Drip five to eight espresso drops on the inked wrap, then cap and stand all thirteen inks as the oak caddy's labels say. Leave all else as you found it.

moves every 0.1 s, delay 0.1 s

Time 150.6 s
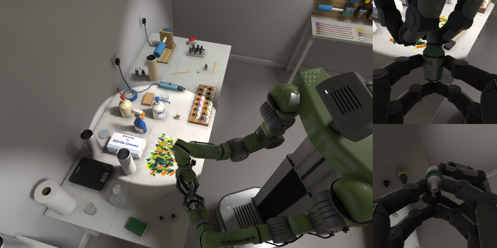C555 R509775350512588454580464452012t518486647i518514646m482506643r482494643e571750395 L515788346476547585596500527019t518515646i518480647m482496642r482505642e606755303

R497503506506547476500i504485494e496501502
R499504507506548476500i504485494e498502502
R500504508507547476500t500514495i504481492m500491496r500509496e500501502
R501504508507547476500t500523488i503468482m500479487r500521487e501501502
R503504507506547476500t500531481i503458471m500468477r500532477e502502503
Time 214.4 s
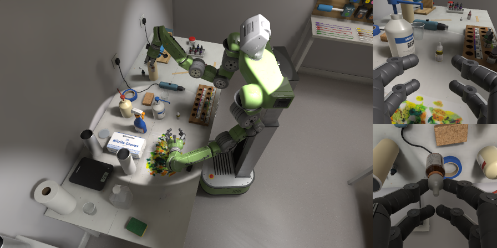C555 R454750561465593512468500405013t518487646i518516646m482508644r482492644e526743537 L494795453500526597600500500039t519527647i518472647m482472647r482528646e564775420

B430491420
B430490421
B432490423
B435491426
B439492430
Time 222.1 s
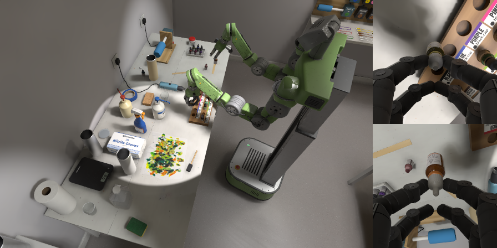C555 R559770597469593518451500413013t518487647i518516647m482510645r482490645e632755554 L520799515499600500598501520012t518514646i518486647m482494643r482506643e580758472

R488531453500485501500e506523480 L540481530500521499500i500514494
R488529454500485501500 L535483526500519499500t500491496i500513495m500505498r500496498
R489527458500487501500 L525488519500514499500m500504498
R491522464500489501500 L515493511500509499500
R494516475499492501500 L507497505
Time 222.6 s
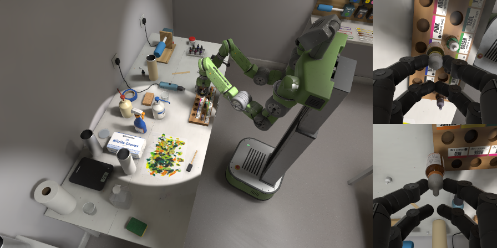C555 R552786574464593510474500403013t518487647i518516647m482510645r482490645e635766543 L537791529499600500599501487012t518514646i518486647m482494644r482507644e589753477

R497509485499495501500
R499503493 Lt500490496i500514494m500506497r500495497
L501499499
Li500515494r500494497
R501499500 Lt500489496m500506497
Li499516493m500507497r500493497
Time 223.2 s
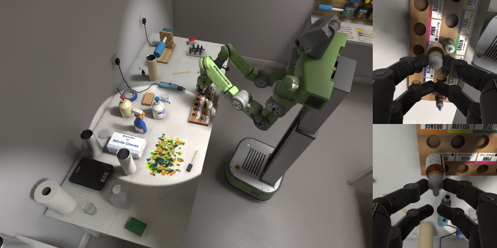C555 R550789568463593507480499402013t518487647i518516647m482510645r482490645e636770541 L538791529500600500599500485012t518514646i518486647m482494643r482506643e590753477

hold
Lt500489495
R501502499 Li499515494m500506498r500494498
R500506500
R500513500 Lt500490496i499515494
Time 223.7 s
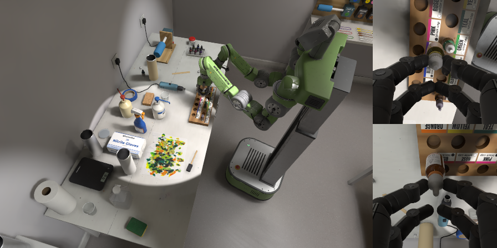C555 R550790568463593507480499402013t518487647i518516647m482510645r482490645e637770541 L538791529500600500599500485012t518514646i518486647m482494644r482507643e589753477

R499521501500500499500 Li499515494
R500528501 Li499514494m500505497
R499530500 Li499514495r500495498
R500528500500500500500
R500523500
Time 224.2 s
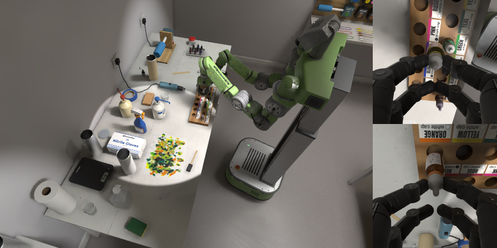C555 R550803569464593507480499402013t518487647i518516647m482510645r482490645e638775540 L538791529500600500599500485012t518514646i518486647m482494644r482506644e589753477

R501518500
R501512499 Lt500491496i499514494m500504498r500496498
R501507499 Li499514494
R501504500 Li499514494
Li499514494m500505498r500495498
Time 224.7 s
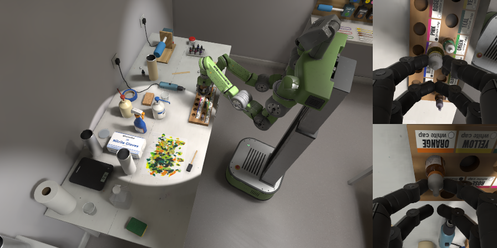C555 R549810569464593507480499402013t518487647i518516647m482510645r482490645e640778539 L538791529500600500599500485012t518514646i518486647m482494644r482506644e589753477

Lt500489496i499516494m500507497r500494497
Rt500506498i500493498m500498500r500502500 Li499516494r500493497
Rt500507497i500491497m500497499r500503499 Li499516494
Ri500490497m500496499r500504499 Li499516493
Rt500503498i500495498m500499499r500501499 Lt500490496i499515494m500505498r500495498
Rt500499500i500499500m500502500r500498500 Lt500491496i499514494r500496498
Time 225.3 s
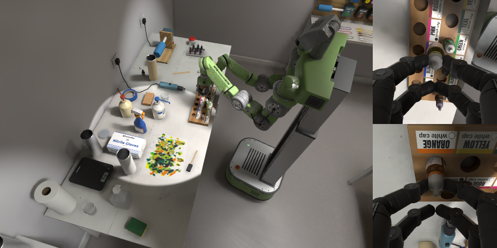C555 R550811569464593507480499402012t518488646i518516647m482507644r482493644e640779539 L538791529500600500599500485012t518514646i518486647m482494643r482506643e589753477

Rt500499501i500501500m500503501r500497501 Li499513494m500504498
Rt500498500i500502500m500504501r500496501 Li499513495
Rt500498500i500503500m500504501r500496501 Li499513495
Rt500497500i500503500m500504500r500496500 Lt500490496i499514494m500505498r500495498
Rt500493500i500506500m500508501r500491501 Li499515494m500506498r500494498
Ri500504500m500508501r500491501 Li499515494
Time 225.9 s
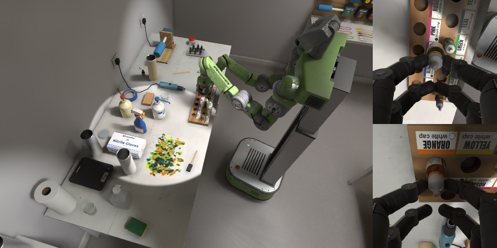C555 R550811569464593507480499402019t518484647i518519647m482512645r482488645e640779539 L538791529500600500599500485012t518514646i518486647m482494644r482506643e589753477

Ri500502500m500507501 Li498515494m500506497
Rr500496501 Li498515494
R501497499m500503501 Li498514494m500505497r500495497
R501493499 Li498514495m500504498r500496498
R501486500r500499500 Lt500491497i498513495
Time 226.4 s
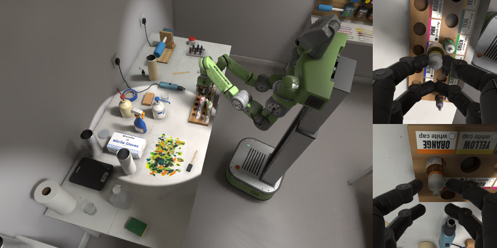C555 R550811569464593507480499402028t518478647i518522647m482521646r482479646e640779539 L538791529500600500599500485012t518514646i518486647m482494644r482506644e589753477

R500477501 Lt500490496i498514494m500505498r500495498
R500474507 L503499503i498515494
R499478517 L506499508i498514494
R498487531e493494508 L512500518t500491496i498514494r500496498e503490509
R497498544e488489522 L518500530i498513494e505486514
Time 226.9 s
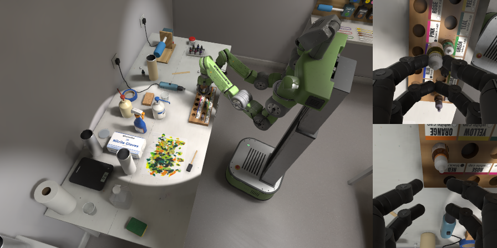C555 R549801572464593507480500402028t518478647i518522647m482522647r482478646e637774542 L539791531500600500599500485012t518514647i518486647m482494644r482506643e590752478

R497506550 L522499537501500500500i498513495m500504498e504490520
R497509550 L523499538t500490496i498514495m500505498r500495498
R498508540 L519499531t500489496i498515494m500507497r500494497
R498503525 L513498520i498516494r500493497
R500501512 L508499509i498516493
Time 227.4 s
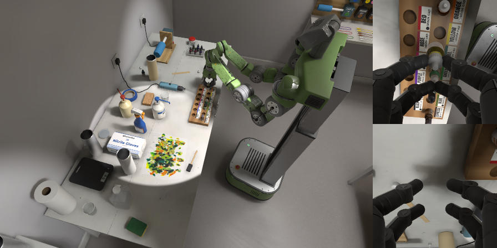C555 R547803596464593506480499402028t518478647i518522647m482522647r482478646e632770553 L548791548500600500599500485012t518514646i518486647m482494644r482506643e592747487

Lt500490496i498515494r500494498
Li498514494m500505498r500495498
R500499499 Lt500491496i498514494
R500500499500500500500 Li498513495m500504498r500496498
Li498513495
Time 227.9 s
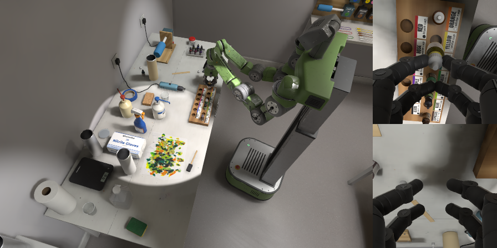C555 R547803599464593507480499402028t518478647i518522647m482522647r482478646e631769555 L550791551500600501599500485012t518514646i518486647m482494644r482506644e593747489

Li498513495
L500499498i498513494
Li498514494m500505498r500495498
Lt500490496i498515494
L500499499i498515494m500506497r500494497
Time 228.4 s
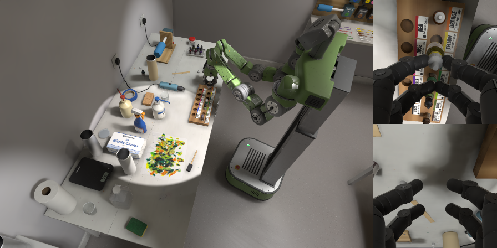C555 R547804599464593506480499402028t518478647i518522647m482522647r482478646e631769555 L550791551500600501599500485012t518514646i518486646m482494644r482506644e593747489

Li498515494
L501500499i498515494
L501504498i498515494
L501509498t500489496i497515494
L501518498i497515494
L502525498500500499500i497515494
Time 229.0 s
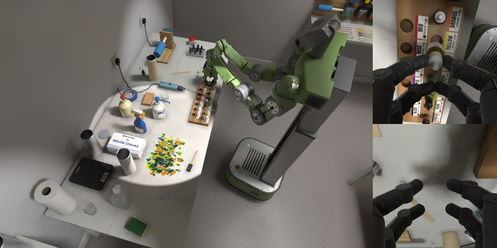C555 R547804599464593506480499402028t518478647i518522647m482522647r482478646e631769555 L550793551500600501599500486012t518514646i518486646m482494643r482506643e593748488

L502529498i497515494
L501530498t500490496i497514495r500495498
L501526498i497514495m500505498
L501521498t500491496i497514495r500496498
L501514499i497513494m500504498
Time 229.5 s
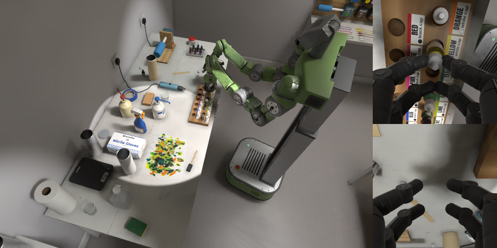C555 R547804599464593506480499402028t518478647i518522647m482522647r482478646e631769555 L550807550502600500599499486012t518514647i518486647m482494643r482506643e593756487

L501510499i497513495r500496499
L501505499i497513495
Li497514494m500505498r500495498
L500500499i497514494
Li497514494
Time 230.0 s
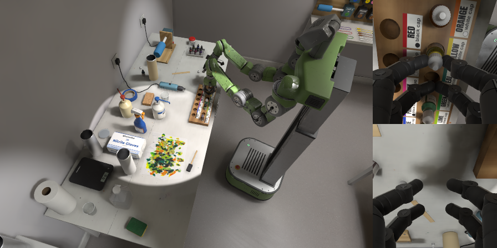C555 R547804599464593506480499402028t518478647i518522647m482522647r482478646e631769555 L551812551501600501599499486012t518514646i518486647m482494643r482507644e594758487

Lt500490496i497514495
Li497514494m500506497r500494497
Lt500492497i498511496m500505498r500495498
Lt500497499i499504499m500502499r500499499
Lt500501500i500499500m500499500r500501500
Lt500501500i500499500m500498500r500501500
Lt500502500i500498500m500498500r500502500
Lt500502500i500498500m500497500r500503500
L501500499t500506500i500494500m500492501r500508501
Lm500489502r500511502
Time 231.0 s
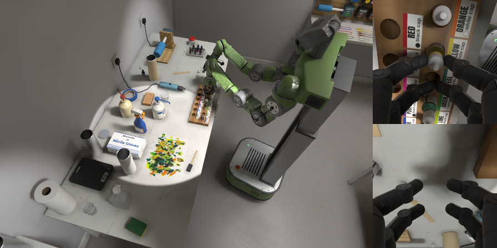C555 R547804599464593506480499402028t518478647i518522647m482522647r482478646e631769555 L550812551501600501599499486017t518517647i518484647m482491644r482509644e594758487

Lm500490502r500510502
Lt500501500m500493502r500507502
R501498500 Li500499500m500496501r500504501
R505496502 L500496499
R511494505 L500491499
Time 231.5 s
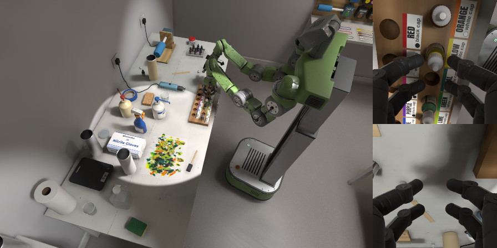C555 R547803599464593506480499402028t518478647i518522647m482522647r482478646e631769555 L551813551501600501599499486027t518522647i518479647m482480646r482520646e594758487

R521490510 L499482498e497495504
R530485514 L497474498m500499500
R537481519 L492464498r500501500
R539481520 L488458498
R536482519 L484452498
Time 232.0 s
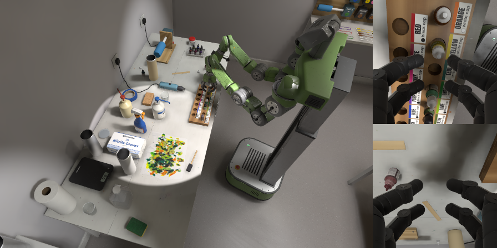C555 R559797606464593507480499402028t518478647i518522647m482522647r482478646e637769557 L549802550501600501599499486028t518522647i518478647m482478646r482521646e592754488

R530485515 L481449497
R520490510 L479448496
R511494505 L479448497
R505497502 L479448496e482463510
Re499500501 L480448497e482464509
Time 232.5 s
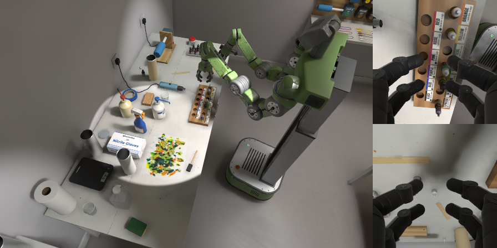C555 R572791613464593507480499402028t518478647i518522647m482522647r482478646e643768560 L539776550501600501599499486028t518522647i518478647m482478646r482522646e585734491

L482453497
L485460497
L490473497e490480505
L494484497e493491504
L498493498e496498503
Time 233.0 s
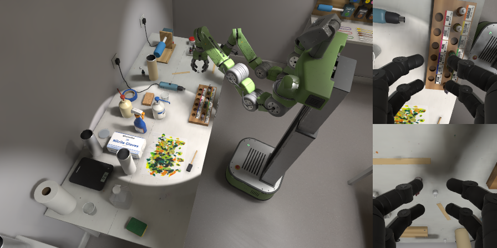C555 R573791614464593507480499402028t518478647i518522647m482522647r482478646e643768560 L530754549501600500599499486028t518522647i518478647m482478646r482522646e578716494

hold
hold
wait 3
L501500498
L502500498
hold
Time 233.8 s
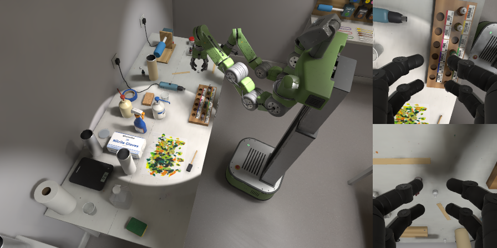C555 R573791614464593506480499402028t518478647i518522647m482522647r482478646e643768560 L529752549501600501599499486028t518522647i518478647m482478646r482522646e577716494

hold
hold
B501500501
B506501505
B512502510
B519502516
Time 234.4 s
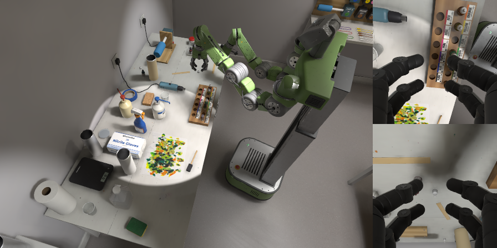C555 R572791613464593506481499402028t518478647i518522647m482522647r482478646e642768560 L529752548501600501599499486028t518522647i518478647m482478646r482522646e577716494

B524503522
B530504527
B536505531
L501499497 B541506536
B544507539
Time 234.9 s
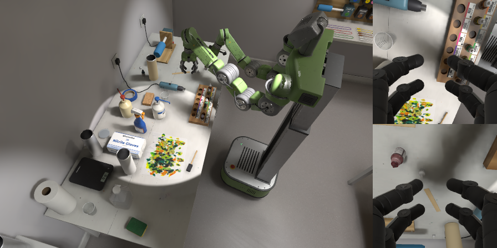C555 R547791610464593503489499401028t518478647i518522647m482522647r482478646e621768563 L510752542501600501600499494028t518522647i518478647m482478646r482522646e562716492

B548508543
B551508545
B553508547
B554509549
B556509550
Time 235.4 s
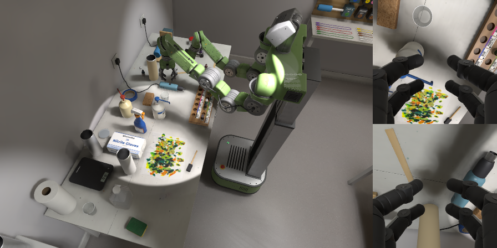C555 R503791598464593498505499400028t518478647i518522647m482522647r482478646e584768563 L477753524501600501599499510028t518522647i518478647m482478646r482522646e537716483

B555509549
R501498498 B555509549
B553509547
B551508545
B548507542
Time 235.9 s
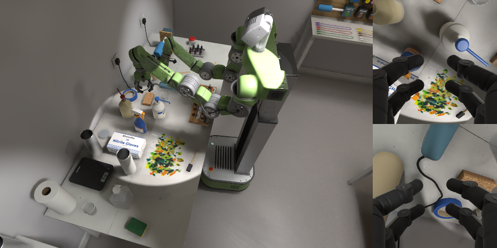C555 R455791575465593491522499403028t518478647i518522647m482522647r482478646e542768556 L443753498501600501596499528028t518522647i518478647m482478646r482522646e509716469

B545507540
B541506536
B536505532
B530504527
B524504522
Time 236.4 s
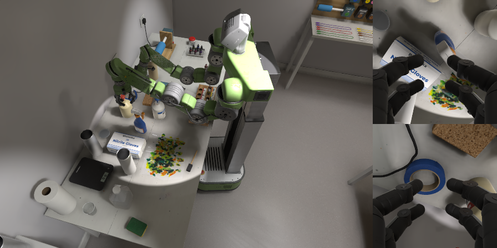C555 R421791552466593486536499407028t518478647i518522647m482522647r482478646e510768545 L420753474501600501591499541028t518522647i518478647m482478646r482522646e490716455

B518503517
B513502512
hold
hold
hold
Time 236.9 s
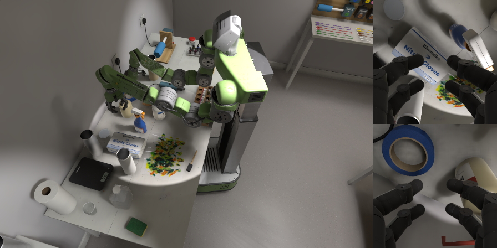C555 R409791542467593485541499409028t518478647i518522647m482522647r482478646e498768539 L412753464501600501589499546028t518522647i518478647m482478646r482522646e483716448

hold
hold
hold
hold
hold
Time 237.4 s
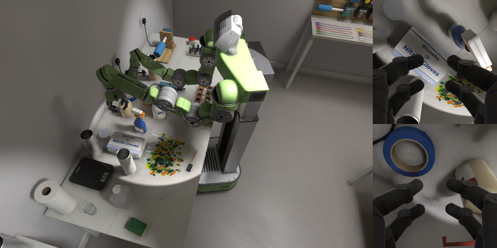C555 R410791542467593484541499409028t518478647i518522647m482522647r482478646e498768540 L412753464501600501589499546028t518522647i518478647m482478646r482522646e483716448

hold
hold
R501502499e498503500 L502502499e498504500
R501510499e498510500 L501510499e498511500
R501518499e499518500 L501519499e498519500
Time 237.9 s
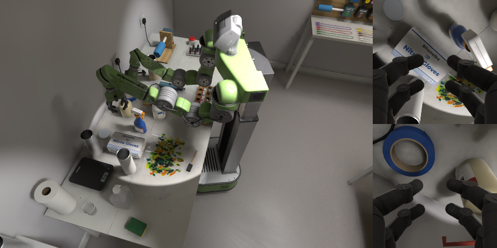C555 R410791542467593484541499409028t518478647i518522647m482522647r482478646e498768539 L412753464501600501589499546028t518522647i518478647m482478646r482522646e483716448

R501523499e499523500 L501524499e498524500
R501525499e499524500 L502525499e499525500
R501521500e499522500 L502521499e499523500
R501515500e497518500 L502515499e498517500
hold
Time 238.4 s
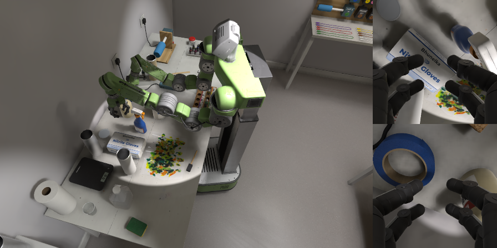C555 R409803542467593484541499409028t518478647i518522647m482522647r482478646e498779539 L412765464501600501589499546028t518522647i518478647m482478646r482522646e483728448

hold
hold
R502500499
hold
R501499500
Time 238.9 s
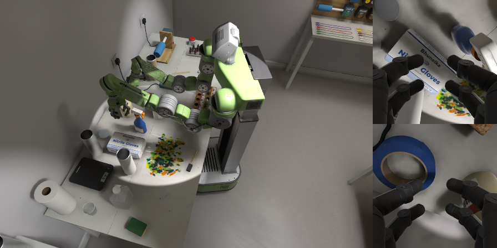C555 R410805542467593484541499409028t518478647i518522647m482522647r482478646e498782540 L412767464501600501589499546028t518522647i518478647m482478646r482522646e483730448

R501498505501500499500
R502496513502499497500
R503492525504499494500
R503489536505498491500
R503487544506498489500
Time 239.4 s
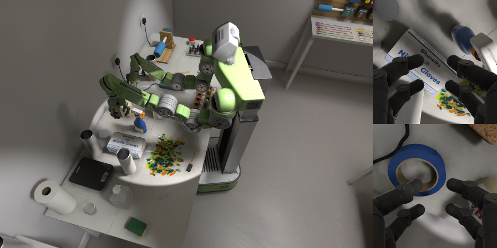C555 R410803550473596488542500409028t518478647i518522647m482522647r482478646e496778542 L412767464501600501589499546028t518522647i518478647m482478646r482522646e483730448

R503487549507498488500
R504489550508497488500
R505492550508497488500
R505498551508497487500
R504503551507498487500
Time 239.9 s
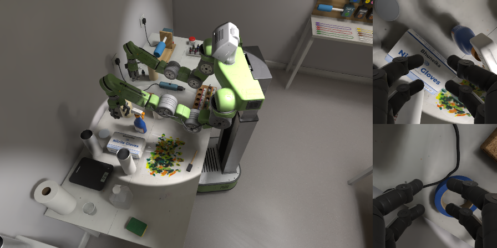C555 R412799576495600499547501412028t518478647i518522647m482522647r482478646e486761551 L412767464501600501589499546028t518522647i518478647m482478646r482522646e483730448

R504508551507498488500
R505510550507497489500
R505509545507497490500
R504507536506498492500
R503505524504499494500
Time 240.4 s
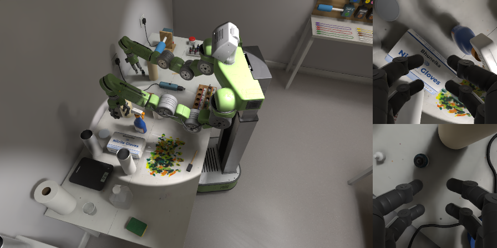C555 R415803603517598509551499414028t518478647i518522647m482522647r482478646e475748563 L412767464501600501589499546028t518522647i518478647m482478646r482522646e483730448

R502502512e492496506
R501500504502500500500e496503502 Le497500500
Re498504500
hold
R502500498500500500500
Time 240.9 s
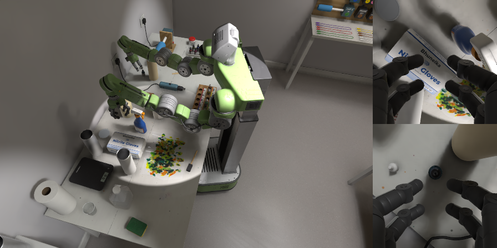C555 R415804608521597513551500414028t518478647i518522647m482522647r482478646e472745566 L412767464501600501589499546028t518522647i518478647m482478646r482522646e483730448

hold
hold
R502498499
hold
hold
R503498498
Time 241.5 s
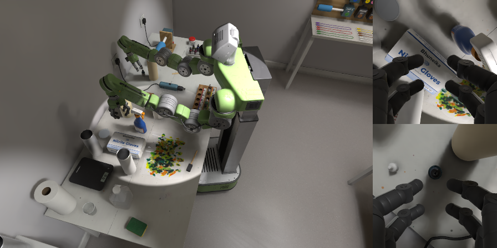C555 R415804608521597512551500414028t518478647i518522647m482522647r482478646e472745566 L412767464501600501589499546028t518522647i518478647m482478646r482522646e483730448

hold
hold
hold
R503503500500502500500
R504509501500504500500
R505517502500505500500
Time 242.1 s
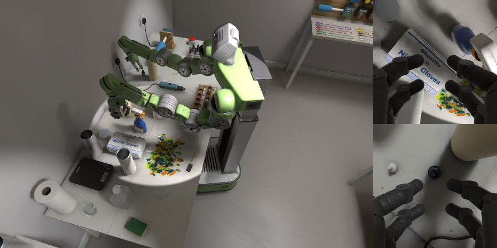C555 R415805608521597512550500414028t518478647i518522647m482522647r482478646e472746566 L412767464501600501589499546028t518522647i518478647m482478646r482522646e483730448

R506522503500505500500
R506521502500504500500
R505516501t500503500i500497500m500497500r500502500
R504509499t500505500i500495500m500495500r500505500
R504503499t500505500i500495500m500495500
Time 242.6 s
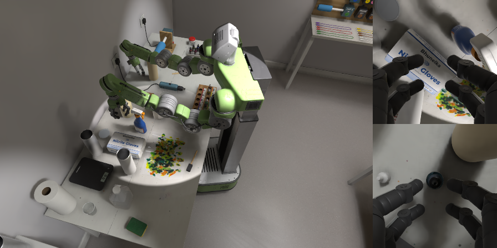C555 R417815610522597510544499410027t518479647i518522647m482521647r482478646e472751568 L412767464501600501589499546028t518522647i518478647m482478646r482522646e483730448

R503500499t500505500i500495500m500494500r500505500
Rt500505500i500495500m500494500r500505500
Rt500505500i500495500m500494500r500505500
Rt500505500i500495500m500495500r500505500
Rt500501499i500498499m500498499r500501499
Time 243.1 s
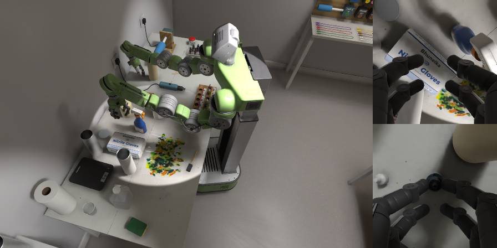C555 R417816610522597510544500410012t518487647i518515647m482513647r482486647e472752568 L412767464501600501589499546028t518522647i518478647m482478646r482522646e483730448

Rt500506497i500490496m500492496r500507497
Rt500507497i500489496m500491496r500508497
hold
Rt500508498r500505499
Rt500508497i500488496m500495498r500506498
